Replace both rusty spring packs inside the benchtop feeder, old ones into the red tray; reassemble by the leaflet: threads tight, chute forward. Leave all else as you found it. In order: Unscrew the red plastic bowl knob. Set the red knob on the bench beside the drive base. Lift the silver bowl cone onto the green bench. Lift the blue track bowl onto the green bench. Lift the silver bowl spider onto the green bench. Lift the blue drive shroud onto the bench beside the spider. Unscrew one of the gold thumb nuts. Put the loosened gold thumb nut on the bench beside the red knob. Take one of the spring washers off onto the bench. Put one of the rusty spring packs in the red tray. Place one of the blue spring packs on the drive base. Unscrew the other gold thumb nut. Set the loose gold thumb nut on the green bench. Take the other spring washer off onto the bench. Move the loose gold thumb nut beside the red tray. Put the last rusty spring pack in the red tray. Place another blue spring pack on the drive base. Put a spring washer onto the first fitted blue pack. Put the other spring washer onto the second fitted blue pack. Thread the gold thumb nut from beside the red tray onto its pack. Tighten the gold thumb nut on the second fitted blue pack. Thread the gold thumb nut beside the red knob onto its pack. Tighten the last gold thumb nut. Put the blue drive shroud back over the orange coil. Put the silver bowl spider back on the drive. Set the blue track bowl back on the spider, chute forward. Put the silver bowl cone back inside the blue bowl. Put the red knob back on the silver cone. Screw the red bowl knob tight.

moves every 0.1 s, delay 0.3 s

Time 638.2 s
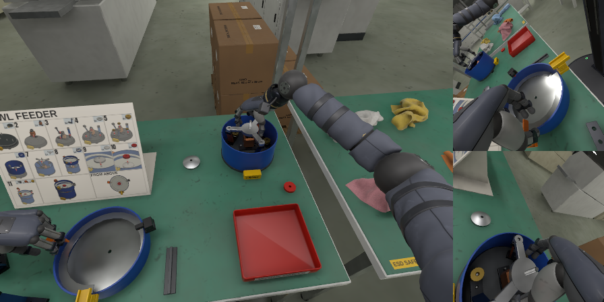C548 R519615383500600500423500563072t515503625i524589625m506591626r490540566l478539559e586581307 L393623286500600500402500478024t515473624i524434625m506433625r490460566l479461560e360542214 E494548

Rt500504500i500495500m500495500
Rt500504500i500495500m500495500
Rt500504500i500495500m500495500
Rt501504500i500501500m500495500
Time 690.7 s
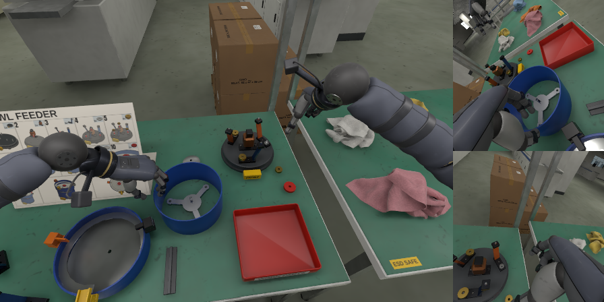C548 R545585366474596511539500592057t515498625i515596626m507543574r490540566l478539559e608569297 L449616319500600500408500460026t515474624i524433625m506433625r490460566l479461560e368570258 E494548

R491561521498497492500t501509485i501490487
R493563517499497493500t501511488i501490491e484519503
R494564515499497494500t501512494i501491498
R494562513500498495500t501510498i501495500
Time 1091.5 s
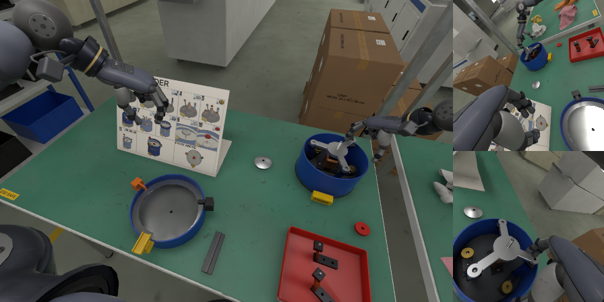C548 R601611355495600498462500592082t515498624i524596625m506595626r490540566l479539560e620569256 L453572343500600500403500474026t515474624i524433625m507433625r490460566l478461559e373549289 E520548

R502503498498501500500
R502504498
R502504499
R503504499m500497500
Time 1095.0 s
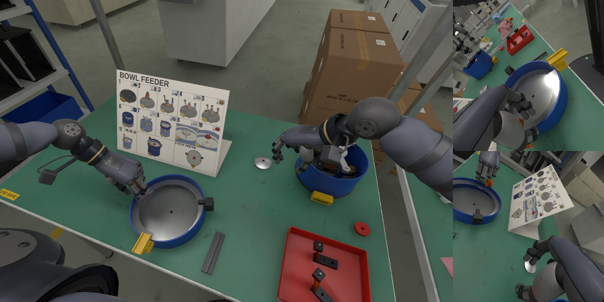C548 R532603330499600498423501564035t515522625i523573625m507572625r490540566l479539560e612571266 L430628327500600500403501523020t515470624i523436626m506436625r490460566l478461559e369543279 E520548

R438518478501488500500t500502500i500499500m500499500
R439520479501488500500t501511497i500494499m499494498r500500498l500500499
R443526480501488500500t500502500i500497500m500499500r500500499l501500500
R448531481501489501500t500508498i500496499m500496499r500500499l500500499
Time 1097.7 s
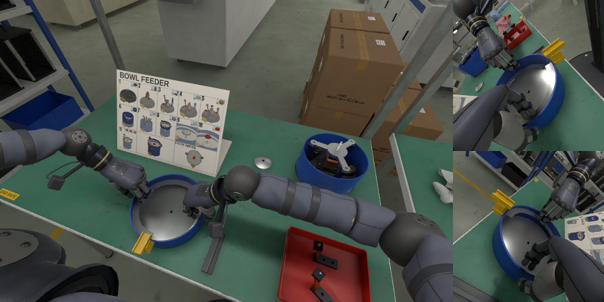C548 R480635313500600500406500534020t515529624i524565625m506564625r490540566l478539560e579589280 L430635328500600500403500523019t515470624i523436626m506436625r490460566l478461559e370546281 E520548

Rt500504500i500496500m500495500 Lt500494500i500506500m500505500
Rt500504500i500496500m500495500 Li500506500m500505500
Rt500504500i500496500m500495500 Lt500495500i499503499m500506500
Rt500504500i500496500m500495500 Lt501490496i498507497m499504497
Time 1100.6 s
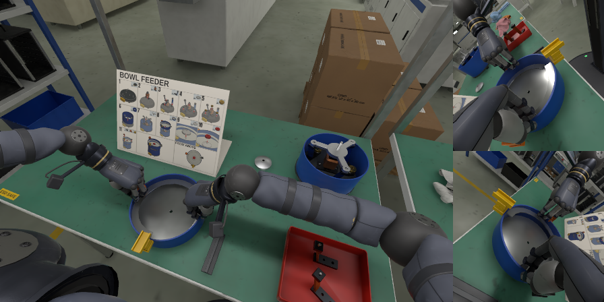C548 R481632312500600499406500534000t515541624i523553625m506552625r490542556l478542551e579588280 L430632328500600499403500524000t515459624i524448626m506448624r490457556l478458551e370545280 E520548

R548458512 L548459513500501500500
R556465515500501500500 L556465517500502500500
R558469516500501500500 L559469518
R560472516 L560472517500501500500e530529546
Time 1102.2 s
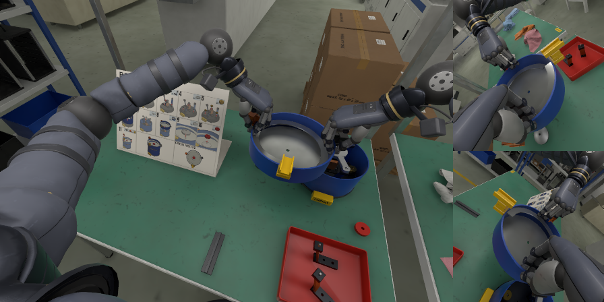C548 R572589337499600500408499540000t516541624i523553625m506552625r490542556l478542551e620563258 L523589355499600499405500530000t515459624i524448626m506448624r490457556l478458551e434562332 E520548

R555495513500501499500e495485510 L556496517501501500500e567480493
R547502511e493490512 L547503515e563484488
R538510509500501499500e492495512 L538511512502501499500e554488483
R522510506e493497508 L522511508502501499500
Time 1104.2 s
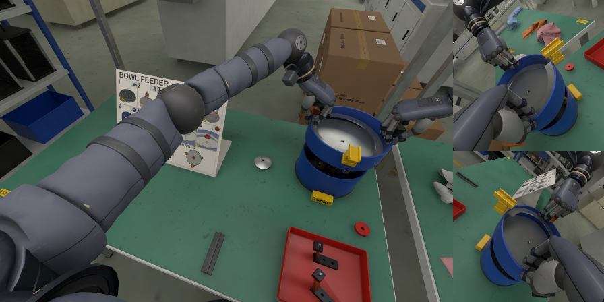C548 R609595346501600502409500542000t515541624i523553625m506552625r490543556l478542551e617559263 L561595366501600502405501532000t515459624i524448626m506448624r490457556l478458551e476556328 E520548

R500503499 L499503499
R500503498 L499503499
R500503498 L499503499
R500503499 L499504499
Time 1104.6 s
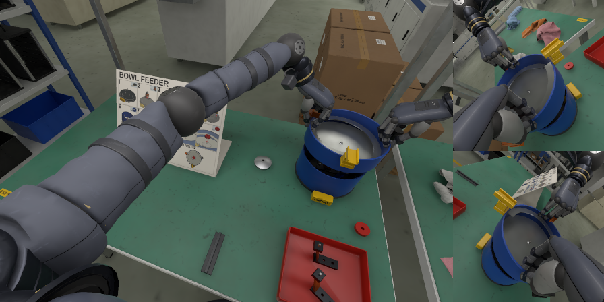C548 R609597346501600502409500542000t515541624i523553625m506552625r490543556l478542551e617560262 L561597366502600501405501532000t515459623i524448626m506448624r490457556l478458551e476557328 E520548

R500504499 L498504499
R500504499 L498504499
R500503499 L499503499
R500503498 L499503499
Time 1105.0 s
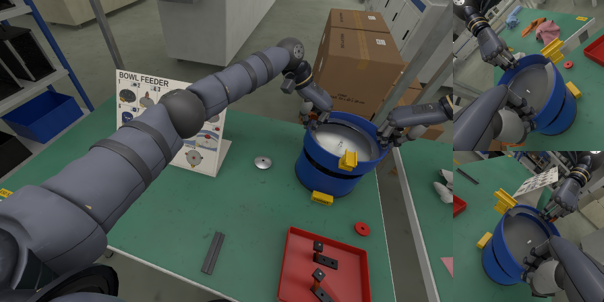C548 R609600346501600502409500542000t515541624i523553625m506552625r490543556l478542551e617561262 L561600366502600501405501532000t515459623i524448626m506448624r490457556l478458551e476559328 E520548

R500503498 L499503499
R500502499 L499502499
R500500499
hold
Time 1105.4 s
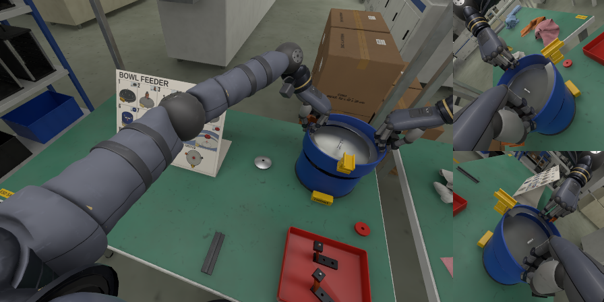C548 R609602346501600502409500542000t515541624i523553625m506552625r490543556l478542551e617562262 L561603366502600502405501532000t515459623i524448626m506448624r490457556l478458551e476560328 E520548

R500500499 L499500500
hold
R500501499t503536480i496482491m498481489 L499501500t504464480i494522489m499515491
Rt500509497i499496498m500495498 Lt500491497i499505498m500504498
R500500499t500499500i500501500m500501500 Lt500501500i500499500m500499500
Rt500498500i500502500m500502500 L499500500t500502500i500497500m501498500
Rt500497499i500503500m499503499 Lt500503499i500497500m500497500
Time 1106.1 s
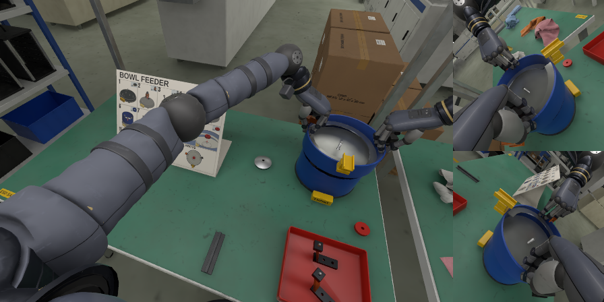C548 R609602346501600502409500542000t515541624i523553625m507552625r490543556l478542551e617563262 L561603366502600502405501532000t515460624i524447626m505448625r490457556l478458551e477560328 E520548

Rt500494499i500505499m499505499r500500501l500500501 L499501499t500505499i500495499m500495499r500501501l500500501
R500498500t500488500i501514500m499513499r500500503l500498504 L499498499t500512500i501487499m500486500r500502504l501502503
R499491500i500512500m500511500r500499503l500499503 L500491500t500510501i500486499m500488501l501503504
R499482500t500494501i500506501m501507501r500498507l501498505 L500482500i499491500m500493501r500502506l500501504
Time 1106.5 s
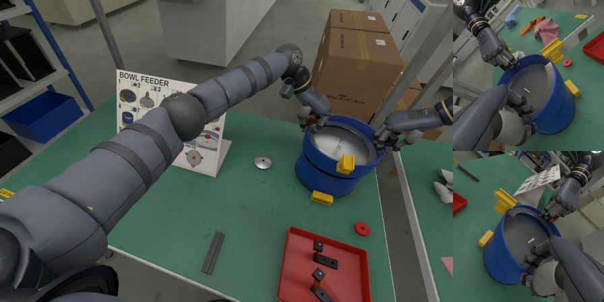C548 R610603346502600502409501542005t515537623i523557625m506556625r490543556l478542551e617562262 L561603366501600502405501532005t515463623i524444626m506444625r490457556l478458551e476560328 E520548

R500473500r500499504l501500503 L500474499i499499500r500500504l500501502
R500472500r500500504l500500503 L500473499r500500504l500500502
R499483500i500499500r500500502l500500502 L500483499r500500502
Rr500500502 Lr500500502l501500502
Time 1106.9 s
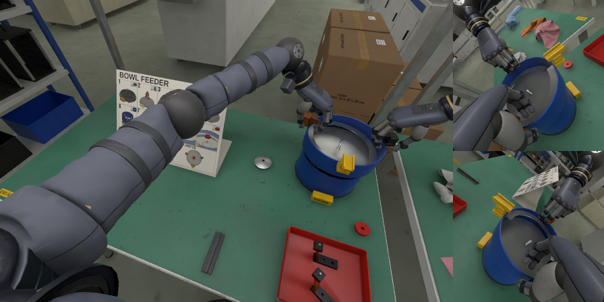C548 R610596346501600502409501542025t515527624i523568625m506567626r490541562l478540556e617560263 L560596366501600502405501532026t515473624i523432625m506433625r490460562l478460556e476557329 E520548

Rr500500502l501500501 Lr500500502
Rr500500502l501500501 Ll500500502
Rr500499501 Ll500500502
hold
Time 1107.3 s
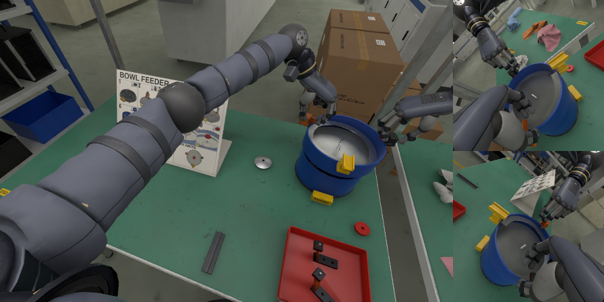C548 R610592346502600502409501542024t515527624i523567625m507567626r490541565l478540558e617558263 L561592366501600502405501533025t515473624i523433625m506433625r490459565l479461558e477555329 E520548

R499499499l500499501
hold
R499500500
hold
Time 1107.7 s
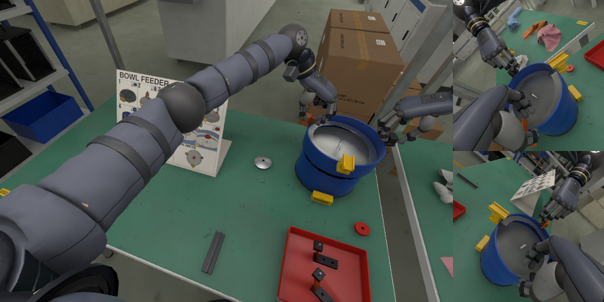C548 R609591346502600502409501542024t515527624i523567625m507567626r490540566l479539559e618558263 L561592366501600502405501533025t515473624i523433625m506433625r490459566l478461560e477555329 E520548

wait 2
Rt500498501i500503501m500498499
Rt500488502i499514503m499488490
Rt499474502i496528502m498478473
Rt500466499i496533498m499480459
Rt500472496i494524495m500490461
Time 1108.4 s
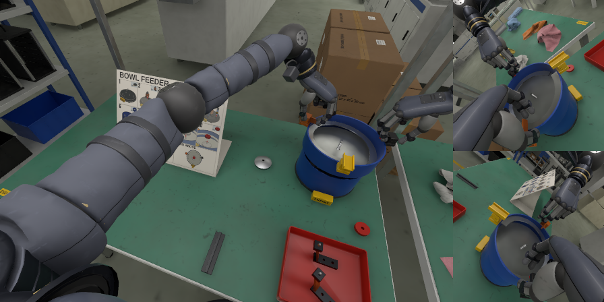C548 R609592346501600502409501542028t515524625i523571627m506563623r490540566l478539560e618558263 L561592366501600502405501533025t515473624i523433625m506433625r490459566l478461560e477555329 E520548

Rm501500479
Ri496505498m501499493
Rm501500496
hold
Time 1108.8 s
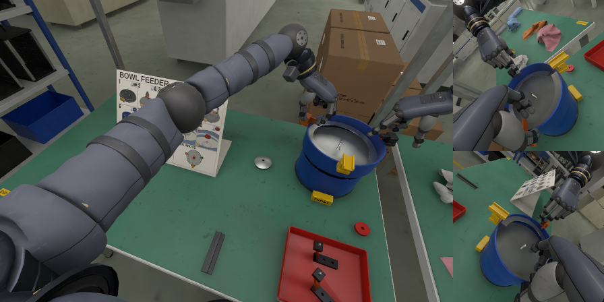C548 R609592346501600502409501542069t515490624i517604624m506544578r490540566l478539560e618558263 L561592366501600502405501533025t515473624i523433625m506433625r490459566l478461560e477555329 E520548

Rt500500501i499498500 L499499500
R493491502500502500500i500498501 L494489499500499500500
R482479505500506500500t500504501e501491500 L486475497500497500500e478491509
R465475511500510500500i500497501e500491501 L468467494500495500500e457491513
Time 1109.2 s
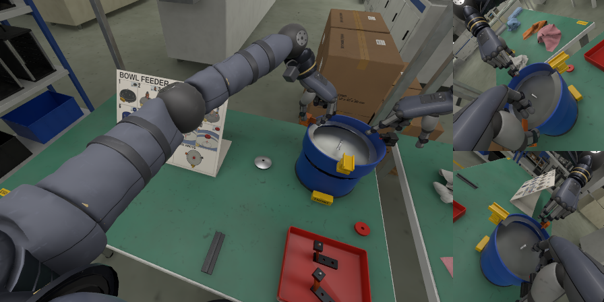C548 R609592346501600502409501542072t515488623i515605624m506544574r490540566l478539560e617558263 L560592366501600502405501533025t515473624i523433625m506433625r490459566l478461560e477555329 E520548

R449479516500515500500t500504501i500495501e497495505 L450468490500493500500
R438488519500518501500t500506501i500492502e494498509 L439474487499491500500
R435496521500518501500t500502500i500497500 L435480486498490500500
R437506521500518501500t500506501i500494501 L434486486498490500500
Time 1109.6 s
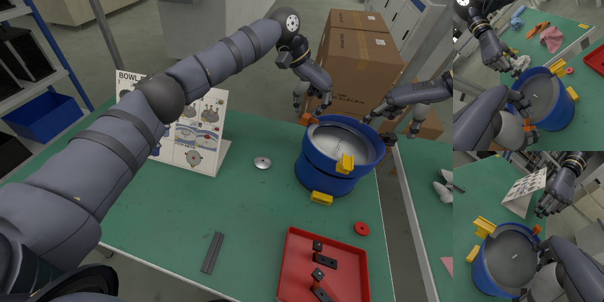C548 R595583351502600501416501555066t515492624i515601625m507544574r490540566l478539560e617555264 L548580364501600503403500526025t515473624i523433625m506433625r490459566l478461560e459552334 E520548

R439513520500519501500t501522502i501478502m500500498r500501498l501501498 L434490485499490501500
R441521519500518501500t500504500i500497500m500499500r500500501l501500500 L434491485499490501500
R443528518500517500500t500512501i500488501m500499500r500500499l500500499 L433493485498489501500
R447536517500516500500t499490498i499511498m500500501r500500501l500500501e475511519 L432495486498489500500e437498472
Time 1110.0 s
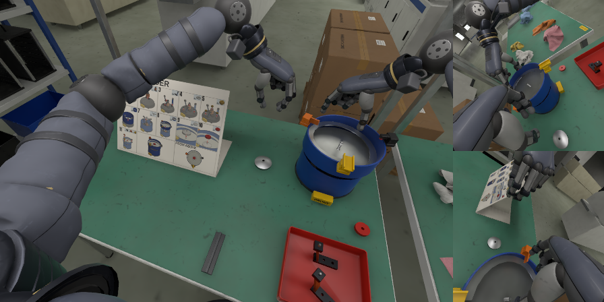C548 R569585360501600500434501575052t515501625i515591627m507544574r490540566l479539559e611556271 L520573357501600502401501511025t515473624i523433625m506433625r490459566l478461560e429554332 E520548

R452544516501515501500t500505500i500496500e474515517 L432496486499490500500e438496467
R460552513501512501500t500492498i500509498 L433497486499490501500e442495461
R468557510500510500500t500506500i500495500 L434498485499490501500e444494454
R477561508500508500500t500494499i500506499 L436500486499490500500
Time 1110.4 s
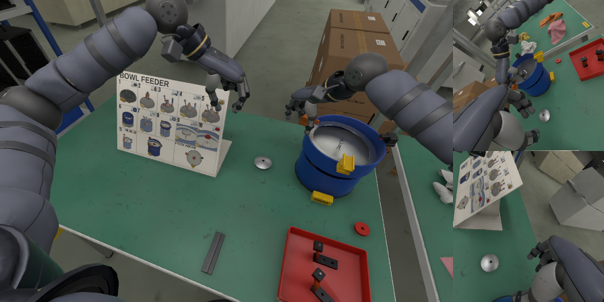C548 R546599367500600500454500589047t515504625i515589626m507544574r490540566l479539559e600561279 L492571351501600501400501495025t515473624i523433625m506433625r490459566l478461560e402554321 E520548

R484563506501506500500 L438501487499490500500
R491560503 L448502489499492501500
R496551502500502500500 L462503491499494501500
R500534501 L479503495
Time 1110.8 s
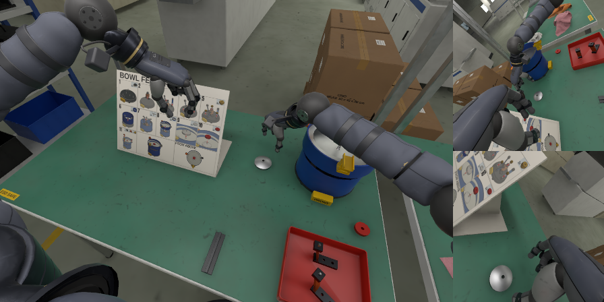C548 R534625371499600500464500593050t515503625i515591626m507544574r490540566l479539559e589573283 L464571345501600501402501480025t515473624i523433625m506433625r490459566l478461560e380550299 E520548

R501515500 L493502499499499500500
hold
hold
hold
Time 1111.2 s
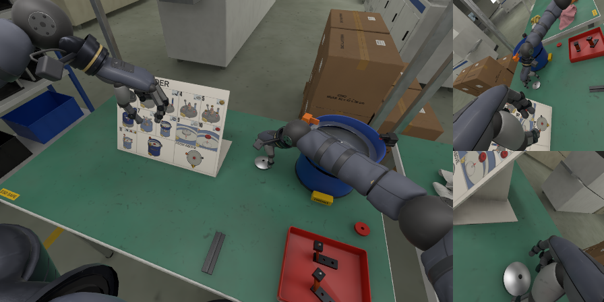C548 R532639372499600500466500594053t515500624i515593625m507544574r490540566l479539559e584580282 L453572343500600500403500474025t515473624i523433625m506433625r490459566l478461560e373547289 E520548

hold
R501500500
hold
R501500500
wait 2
R501509499501500499500
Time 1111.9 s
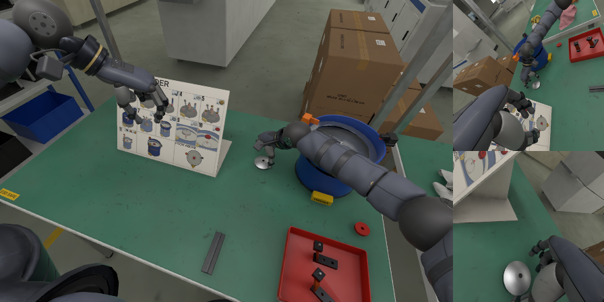C548 R533639371499600500466500594053t515500624i515593625m507544574r490540566l479539559e585580282 L453572343500600500403500474025t515473624i523433625m506433625r490459566l478461560e373548289 E520548

R501518499
R500519499
R500515500
R502511501
hold
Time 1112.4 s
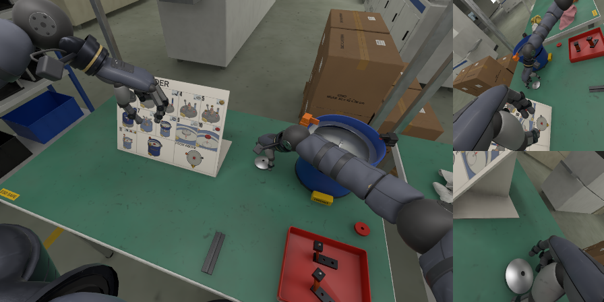C548 R533644372500600501466499594053t515500624i515593625m507544574r490540566l479539559e584583282 L453572343500600500403500474025t515473624i523433625m506433625r490459566l478461560e374548290 E520548

hold
Rt500505500i500496500
Ri500495500 L502500502
Rt500505500
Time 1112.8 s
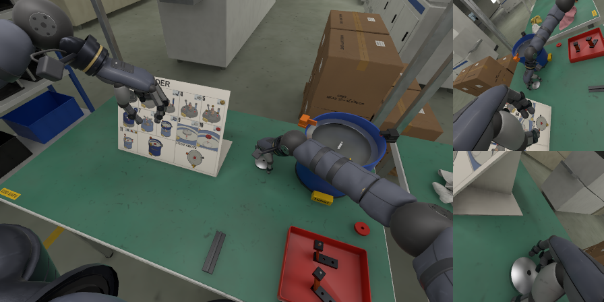C548 R533647372500600501466499594053t515500624i515593625m507544574r490540566l479539559e583584282 L453572343500600500403500474025t515473624i523433625m506433625r490459566l478461560e374548290 E520548

Rt500505500i500495500
Rt500505500i500495500
Rt500505500i500495500
Rt500504500i500495500
Rt500501500i500499500
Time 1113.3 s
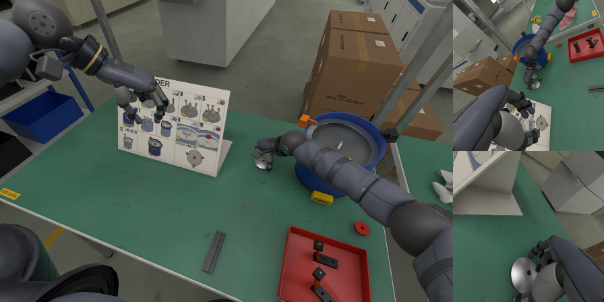C548 R533646372500600501466499594041t515508624i515585625m507544574r490540566l479539559e583584282 L453572343500600500403500474025t515473624i523433625m506433625r490459566l478461560e374548290 E520548

Rt500507500i500493500m500500499r500500499l500500499
Rt501514499i501486499m500500497r500500497l500500497
Rt501518498i501482498l501500497
Rm500500497r500500497
Rt501518498i502481498m500500497r500500497l501501498
Rm500500497l500500498
Rm500500497r500500497l500500498
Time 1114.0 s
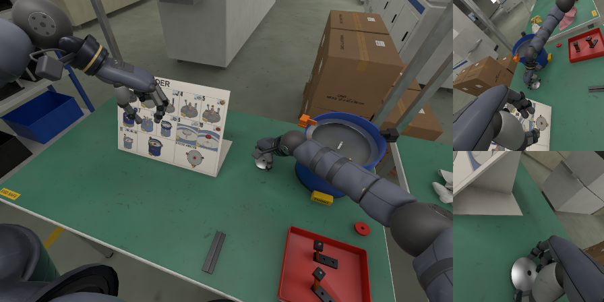C548 R533647372500600501466499594037t515511624i515583625m507544571r490540563l479539557e583584282 L453572343500600500403500474025t515473624i523433625m506433625r490459566l478461560e374548290 E520548

R503502501i501482498m500500497r500500497l500500498e502496502
R503497501
R504488501t501518498m500500497r500501497l500501498
R503474501
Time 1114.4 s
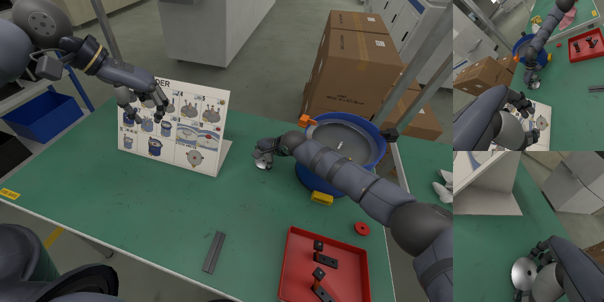C548 R533646372500600501466499594037t515511624i516582625m507544567r490540560l479540554e583583282 L453572343500600500403500474025t515473624i523433625m506433625r490459566l478461560e374548290 E520548

R502460501
R503445500m500501498r500501499l500501499
R505437497
R508434496e517467502
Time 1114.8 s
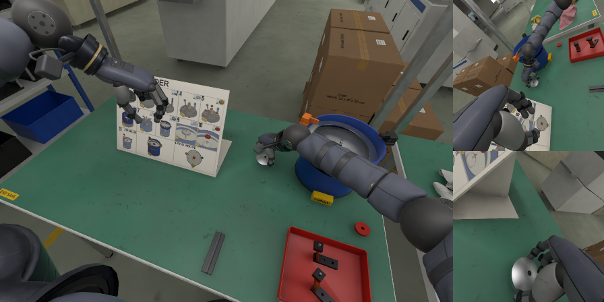C548 R533636371500600501466500594037t515511624i515582625m507544564r490541557l478541552e586578282 L453572343500600500403500474025t515473624i523433625m506433625r490459566l478461560e373548289 E520548

R513435496r499501499e517467500
R521438495e518469497
R528442493e520470494
R539451490
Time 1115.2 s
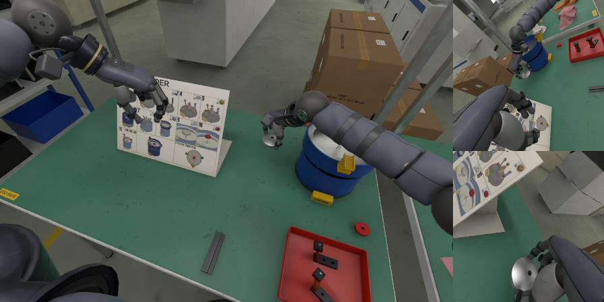C548 R537609370500600501466499594038t515511624i515582625m507545563r490542556l478542551e594565283 L453571343500600500403500474025t515473624i523433625m506433625r490459566l478461560e373548289 E520548

R549462487
R558481486
R562500485
R559517485
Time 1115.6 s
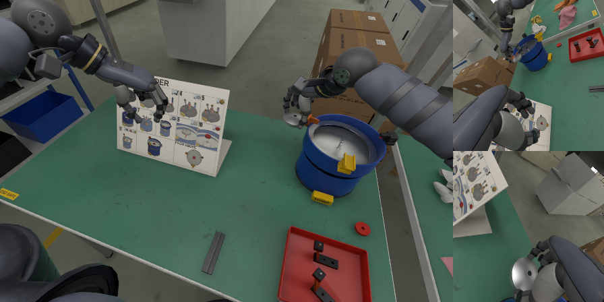C548 R553587366500600501466499594038t515511624i515582625m507545563r490542556l478542551e605555277 L453571343500600500403500474025t515473624i523433625m506433625r490459566l478461560e374548289 E520548

R553527487e523511472
R541531490
R528529493
R514519496
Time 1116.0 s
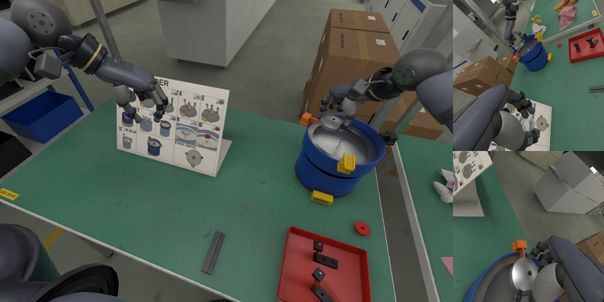C548 R578593360500600501466499594038t515511624i515582625m507545563r490542556l478542551e616559265 L453571343500600500403500474025t515473624i523433625m506433625r490459566l478461560e373548289 E520548

hold
hold
hold
hold
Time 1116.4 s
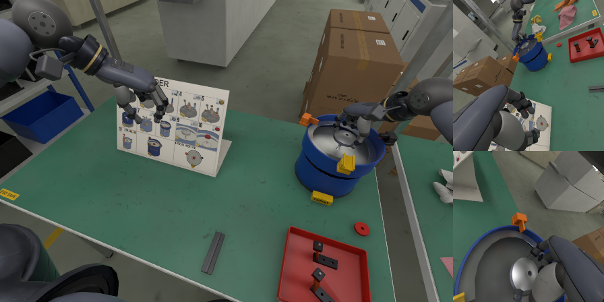C548 R586601358500600501466499594038t515511624i515582625m507545563r490542556l478542551e619563260 L453572343500600500403500474025t515473624i523433625m506433625r490459566l478461560e373548289 E520548

hold
R498503500501499497500
R496505500502499495500
R497504500
R499501499501500499500
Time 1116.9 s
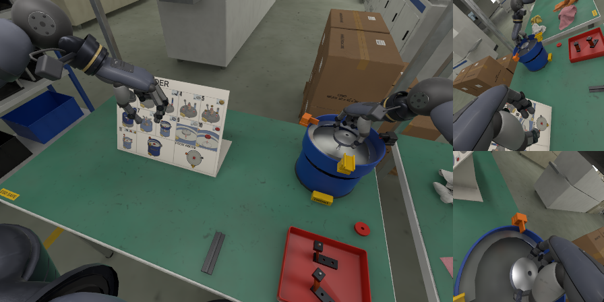C548 R585601358501600501466500594038t515511624i515582625m507545563r490542556l478542551e619563260 L453572343500600500403500474025t515473624i523433625m506433625r490459566l478461560e373548289 E520548

hold
hold
hold
R500501500
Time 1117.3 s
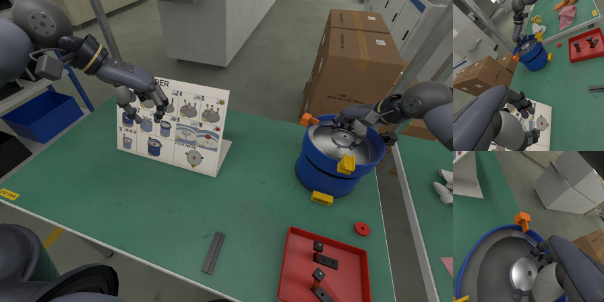C548 R585603358505600503465499594038t515511624i515582625m507545563r490542556l478542551e619563260 L453572343500600500403500474025t515473624i523433625m506433625r490459566l478461560e373548289 E520548

R500502500
R500503500
R500504500
R500505500
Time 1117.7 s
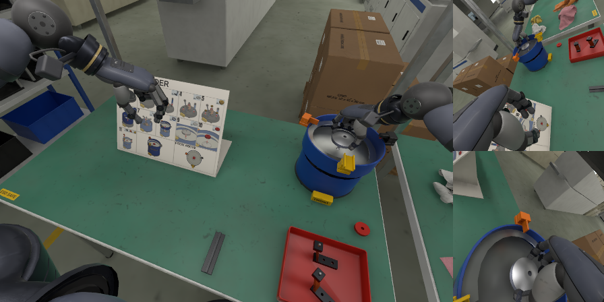C548 R585603358505600503465499594038t515511624i515582625m507545563r490542556l478542551e619563260 L453572343500600500403500474025t515473624i523433625m506433625r490459566l478461560e373548289 E520548

R500506500
R500507500
R500505500
R500505500
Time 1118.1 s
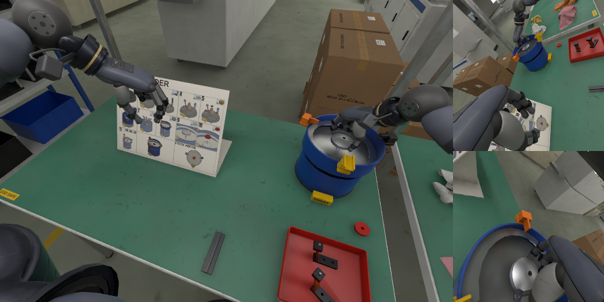C548 R585605358505600503465499594038t515511624i515582625m507545563r490542556l478542551e619565260 L453572343500600500403500474025t515473624i523433625m506433625r490459566l478461560e373548289 E520548

R500505500
R500506500
R500506500
R500505500
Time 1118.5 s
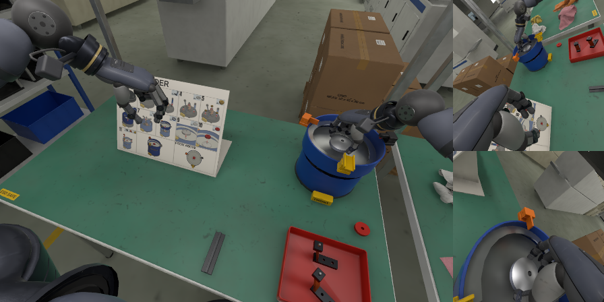C548 R585608358505600503465499594038t515511624i515582625m507545563r490542556l478542551e619566260 L453572343500600500403500474025t515473624i523433625m506433625r490459566l478461560e373548289 E520548

R500505500
R500505500
R500505500
R500503500
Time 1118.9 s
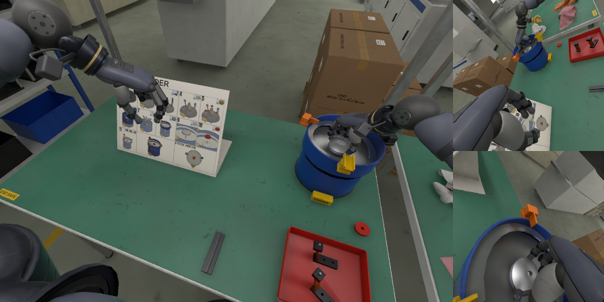C548 R585610358505600503465499594038t515511624i515582625m507545563r490542556l478542551e618567259 L453572343500600500403500474025t515473624i523433625m506433625r490459566l478461560e373548289 E520548

R500500500
hold
hold
hold
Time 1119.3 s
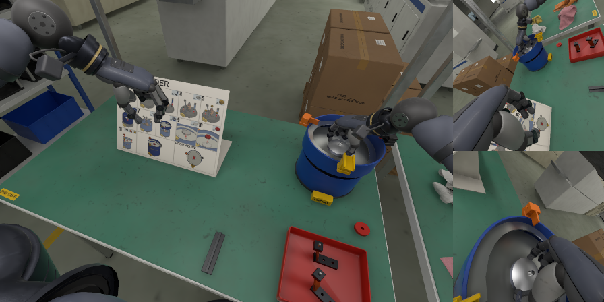C548 R585612358505600503465499594038t515511624i515582625m507545563r490542556l478542551e618567260 L453572343500600500403500474025t515473624i523433625m506433625r490459566l478461560e373548289 E520548

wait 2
R500499500t501515499i501486499
Rt500506500i500495500
Rt500499500i500501500
Rt500498500i500502500
Rt500497500i500503500
R500498500t500496500i500504500
R500493500t500490500i500510500m500499505r500498503l500499503
R500486500t500492500m500498507r500498506
R500479500m500498508r500498506l501498506
R500475499m500500506r500500503
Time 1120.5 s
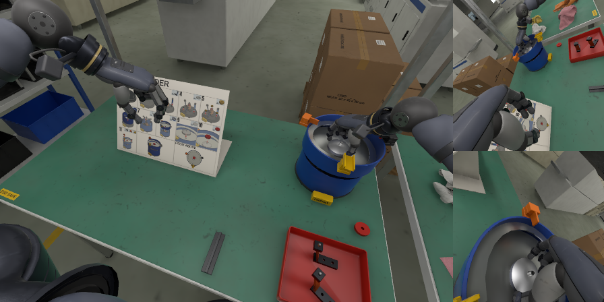C548 R584611358505600503465499594045t515506624i515587626m507545563r490542556l478542551e618567260 L453572343500600500403500474025t515473624i523433625m506433625r490459566l478461560e373548289 E520548

R500483499m500501504r500500502l500500503
Rm500501503r500500502l500500502
hold
Rr500500502
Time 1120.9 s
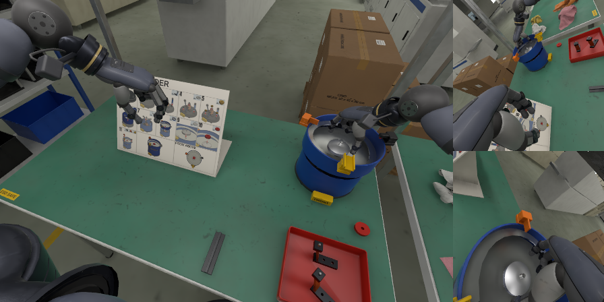C548 R584602358505600503465499594054t515499625i515594626m507543572r490540562l479539557e619563260 L453572343500600500403500474025t515473624i523433625m506433625r490459566l478461560e373548289 E520548

Rr500500502l501500501
hold
R501493497t500503500i500498500
R502482492500499500500t500509501i500492501m500500498r500500499l500500499
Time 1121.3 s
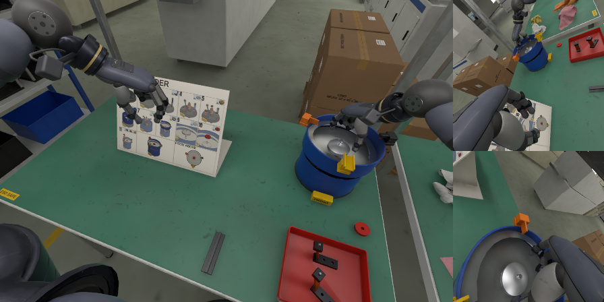C548 R585602358505600503465499594055t515499625i515594626m507544574r490540565l478539559e619563260 L453572343500600500403500474025t515473624i523433625m506433625r490459566l478461560e373548289 E520548

R505474482500498501500t499500500i499500500m499500500r500500501l500499500
R508472469500496501500t500505500i500495500r500500499
R512477458500494501500t500500499i500501499m500500501r500500501l500500501
R514486452499492501500t500502499i500498499
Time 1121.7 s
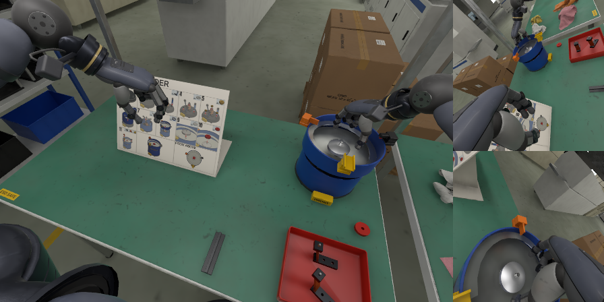C548 R585595354504600503464499593047t515505625i515590626m506544573r490540565l479539559e621561257 L453572343500600500403500474025t515473624i523433625m506433625r490459566l478461560e373548289 E520548

R514498450498492502500t500503500i500497500e519497456
R513509451498493502500t500505500i500495500e516498455
R512521454498493501500t500505500i500495500e513502453
R511530459498494501500t500504500i500496500
